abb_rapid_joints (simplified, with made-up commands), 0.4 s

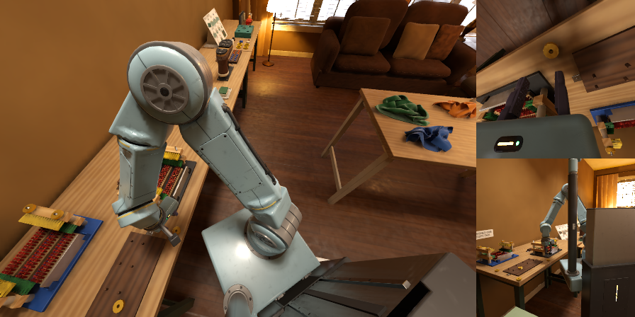R joints -27 29 41 133 -47 35 53, 239 308 881, -1 -1 -100, -60 80 0, 44. Torso joints 488. Camera 4 150 1466, 52 -28 -81, -47 -88 0
MoveAbsJ [-26.8,29.0,40.6,133.5,-47.3,34.8,52.6], v10, fine, tool0;
g_MoveTo 44.0;
Set_torso [487.7];

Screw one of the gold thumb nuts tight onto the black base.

MoveAbsJ [-33.7,30.3,35.8,135.6,-50.7,29.3,62.5], v80, fine, tool0;
